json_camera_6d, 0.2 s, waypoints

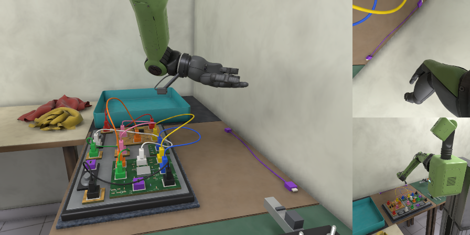R 156 -88 586, 69 24 -68, 68 8 73, 16, tips 15 25 124, 15 69 126, 6 44 74, -10 40 66. Base. Camera 359, -1 -95 -32
{"arm": {"position": [0.156, -0.088, 0.586], "rotation": [-0.230, 0.968, 0.104, 0.682, 0.083, 0.727], "gripper": 0.016, "thumb": [0.015, 0.025, 0.124], "index": [0.015, 0.069, 0.126], "middle": [0.006, 0.044, 0.074], "ring": [-0.010, 0.040, 0.066]}, "base": [0.000, 0.000, 0.000]}

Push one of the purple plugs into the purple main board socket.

{"arm": {"position": [0.178, -0.090, 0.573], "rotation": [-0.186, 0.925, 0.330, 0.832, -0.030, 0.555], "gripper": 0.016, "thumb": [0.016, 0.025, 0.124], "index": [0.015, 0.069, 0.125], "middle": [0.006, 0.044, 0.075], "ring": [-0.010, 0.040, 0.066]}, "base": [0.000, 0.000, 0.000]}
